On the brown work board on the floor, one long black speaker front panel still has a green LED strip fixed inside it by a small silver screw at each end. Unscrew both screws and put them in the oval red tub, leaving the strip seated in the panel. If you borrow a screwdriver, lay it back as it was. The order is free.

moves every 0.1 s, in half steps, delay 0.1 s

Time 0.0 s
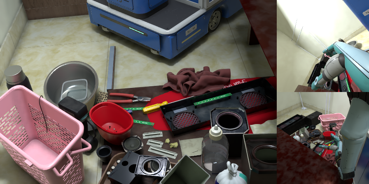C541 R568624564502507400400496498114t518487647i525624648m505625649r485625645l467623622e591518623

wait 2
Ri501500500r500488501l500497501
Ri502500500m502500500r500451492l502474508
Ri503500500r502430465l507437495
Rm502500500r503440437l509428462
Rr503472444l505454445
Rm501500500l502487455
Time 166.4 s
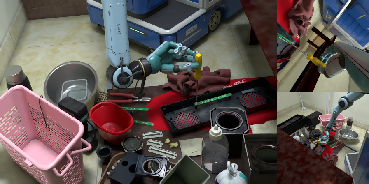C541 R530692507597499477523503597016t518539647i528573649m507573649r488552566l474549561e471591541

hold
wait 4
R514496507500514500500
R525492513500528500500
R534492518500540500500
R534494518498544501500
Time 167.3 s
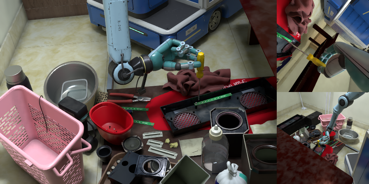C541 R533691508594499467533503594016t518539647i528573649m507573649r488552566l474549561e472588541

R534498518500544500500
R531500517500544500500
R531500517500542500500
R533500517500542500500
R532500515500542500500
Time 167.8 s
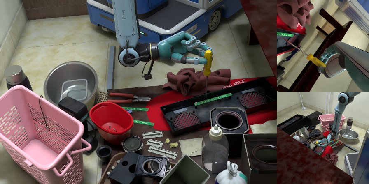C541 R539691510579499439561503579016t518539647i528573649m507573649r488552566l474549561e475580542

R532500515500542500500
R532500515500542500500
R535500516500542500500
R537502515500544500500
R537502515498546501500
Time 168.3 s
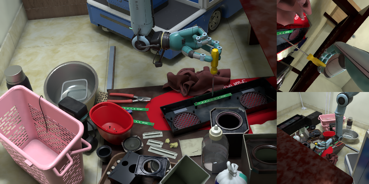C541 R546691512556499417583503556016t518539647i528573649m507573649r488552566l474549561e487577546

R537500515498546501500
R537500515498544501500
R536500513500544500500
R536500513500544500500
R536500513500544500500
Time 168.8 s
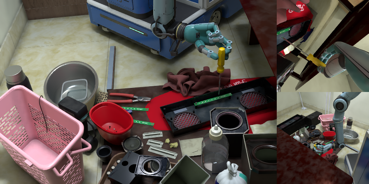C541 R553691514526500403597503526016t519539647i528573649m507573649r488552566l474549561e508578553

R538500512498542501500
R537498510498542501500
R539500510498544501500
R539500510497546499500
R539504510499546498500t504530488m499487494
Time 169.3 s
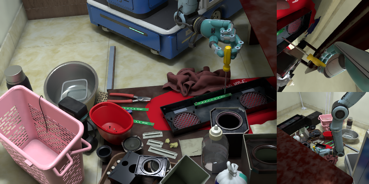C541 R559691515494499400600504494016t519539647i528573649m507573649r488552566l474549561e534578566

R537508510500546500500
R534512509500542500500
R525510507500530500500
hold
hold
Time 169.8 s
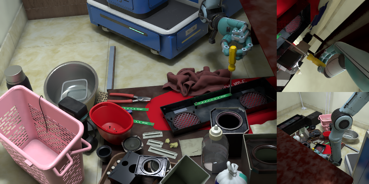C541 R564693517467499406594504466016t518539647i528573649m507573649r488552566l474549561e554580581

R501500502
hold
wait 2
R498502501
R499504503
R499506503
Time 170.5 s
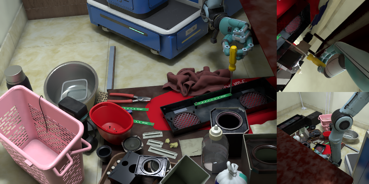C541 R564693518465499406594504465016t518539647i528573649m507573649r488552566l474549561e555580583

Rt503530488
R500502500
hold
hold
R500502500
R500504500
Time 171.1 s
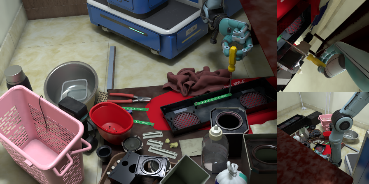C541 R564694518465499406594504465016t518539647i528573649m507573649r488552566l474549561e555581583

R500504500
R500504500
hold
R498506501
hold
R498504501
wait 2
R498500501
R498496501
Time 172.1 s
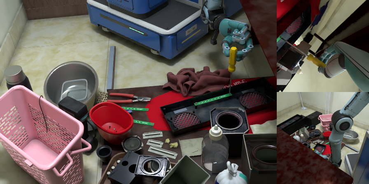C541 R564695518465499406594503465016t517539647i528573649m507573649r488552566l474549561e555581583

R500496500
R502496499
hold
R502498499
hold
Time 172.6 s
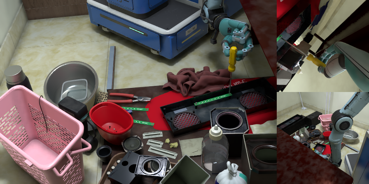C541 R564694518465499406594504465016t517539647i528573649m507573649r488552566l474549561e555581583

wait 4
R502500499
R503500497
hold
hold
R500500500
R500502500
hold
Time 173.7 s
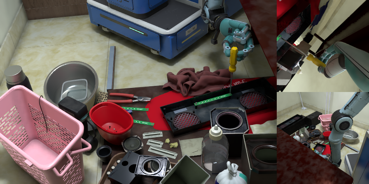C541 R565694517465499406594504465016t517539647i528573649m507573649r488552566l474549561e555581583

R500504500
hold
R500504500
hold
hold
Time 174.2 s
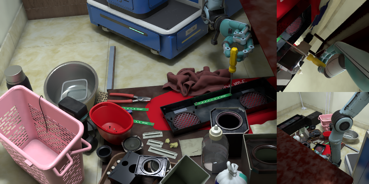C541 R565695517465499406594504465016t517539647i528573649m507573649r488552566l474549561e555581583

hold
hold
hold
Rt505530489i497481492m500487494
hold
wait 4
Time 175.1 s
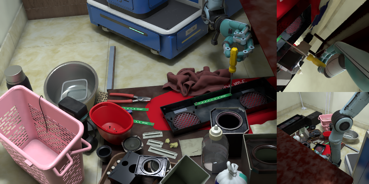C541 R565695517465499406594503465016t517538648i528573649m508573649r488552566l474549561e555582583

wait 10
Rt506531488i497482493m499488495
hold
R499504503
R499508503500498500500
R496508502500484500500
R490508502500464500500
R484508504501448502500
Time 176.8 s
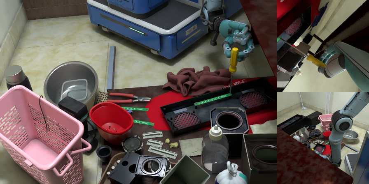C541 R565695517470498405595503470016t517538648i527573649m507573649r488552566l474549561e554582582

R484508504503440501500
R483506505503438501500
R483506505502436499500
R482506503502436499500
R482506503500436500500
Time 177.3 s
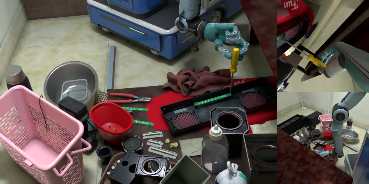C541 R565695517513499401599503513016t516539648i527573649m507573649r488552566l474549561e534582566

R483506501500436500500
R485506500500436500500
R484506498503436501500
R485506495501436502500
R484506494501436502500
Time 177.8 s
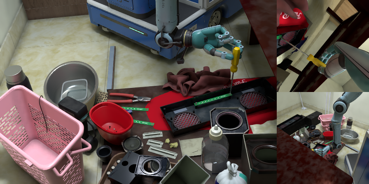C541 R564695517556498417583503556016t516539648i527573649m507573649r488552566l474549561e508583552

R486506493501436502500
R488506492501436502500
R490506491501436502500
R492506490501438502500
R492506490501438502500
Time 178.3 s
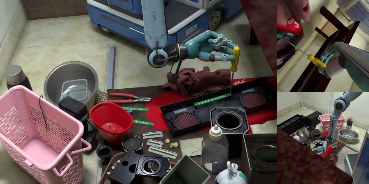C541 R563695517587498451549503587016t517539648i527573649m507573649r488552566l474549561e495585545

R494506490501438502500
R495506489501438502500
R497504493500454504500t508531488i498482493m499487494
R497502499500476504500
R499502503499494503500
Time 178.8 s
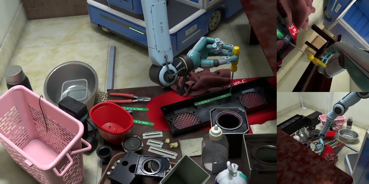C541 R563695516599498490510503599016t517539648i527573649m507573649r488552566l474549561e495595543

R499502503
hold
hold
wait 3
R499500503500508500500
R500500506500522500500
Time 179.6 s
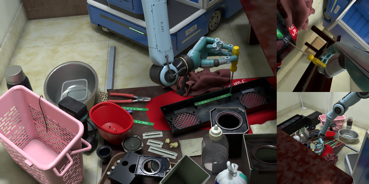C541 R563695517600499490510504599016t517539648i527573649m507573649r488552566l474549561e495595543

R502500510500536500500
R502502510500544500500
R502500510501546502500
R502500510503546501500
R502500510502546499500
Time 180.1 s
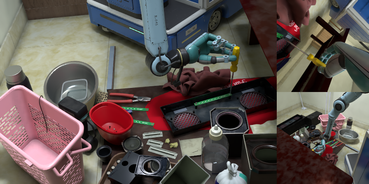C541 R563695517593499463537504593016t518539648i527573649m507573649r488552566l474549561e494588543

R504502509500546500500
R504500509500546500500
R504500509500546500500
R506500510500546500500
R508500508500548500500
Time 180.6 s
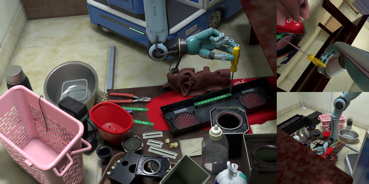C541 R563695517575499434566503575016t518539648i527573649m507573649r488552566l474549561e497583546

R508500508500548500500
R508500508500548500500
R508500508500548500500
R508500508499548498500
R507500506499548498500
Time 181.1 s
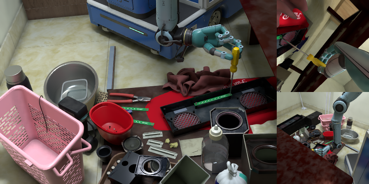C541 R564695517547500412588504547016t518538648i527573649m507573649r488552566l474549561e509581552

R509500505497548499500
R509500505498548501500
R510500504500548500500
R510500502500548500500
R510500502500548500500t506532488i498483494
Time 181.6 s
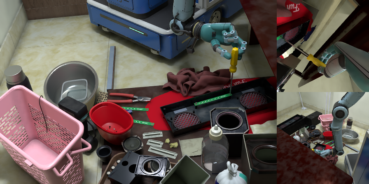C541 R564695517514499401599504514016t518538648i527573649m507573649r488552566l474549561e528581563

R510500502499548498500
R512500502499548498500
R512500502498548501500
R512500502500550500500
R510500502500540500500
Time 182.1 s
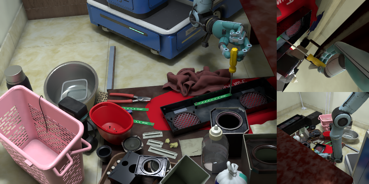C541 R564695517480499402598504480016t518538648i527573649m507573649r488552566l474549561e547581576

R507500501499526498500
hold
R503500501
hold
hold
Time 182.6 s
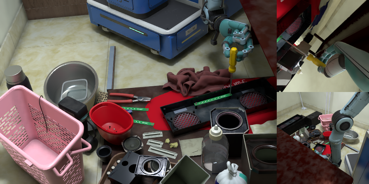C541 R565695517465499406594503465016t518538648i527573649m507573649r488552566l474549561e554582583

R500504500
R500506500500498500500
R496508502500482500500
R493506503500462500500
R486506504501450502500
R484506504503444501500
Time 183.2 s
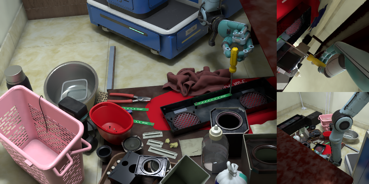C541 R565695517474498403597503474016t517539648i527573649m507573649r488552566l474549561e551582580

R486506502502442499500
R484506503502442499500
R484506503500440500500
R486506502500440500500
R485506500500440500500
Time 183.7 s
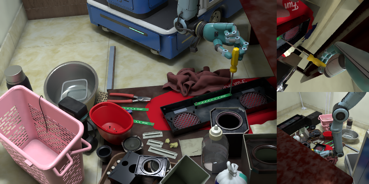C541 R565695517515499401599504515016t516539648i527574649m507574649r488552566l474549561e530582564

R487504499502440499500
R486504497503440501500
R485504495501440502500
R487504495501440502500
R487506495501440502500
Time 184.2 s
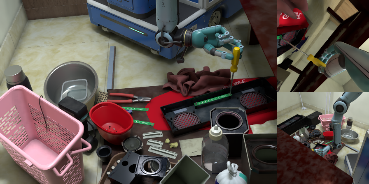C541 R564695517555498416584503555016t517539648i527574649m507574649r488552566l474549561e507582552

R488504492503440501500
R490504491501440502500
R490506491501440502500
R492504490501442502500
R492504490501442502500
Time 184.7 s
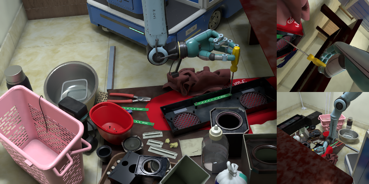C541 R563695517585498447553504585016t517539648i527574649m507574649r488552566l474549561e495585545

R494506490501442502500
R495506489501442502500
R496504491501444502500
R498502494501462502500
hold
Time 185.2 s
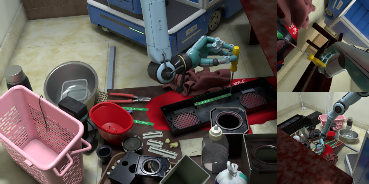C541 R563695517599499487513503599016t517540648i527574649m507574649r488552566l474549561e495594543

R498500501498496501500
R499502503
hold
hold
hold
